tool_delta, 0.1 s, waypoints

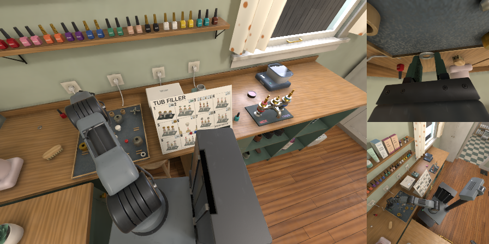R -588 681 529, -47 87 -18, 35 0 -94, 30. Base. Head -95 52. Camera 739, 0 79 62, 100 0 0

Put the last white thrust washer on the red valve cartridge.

R519517444491500485498 B501500500 E501500
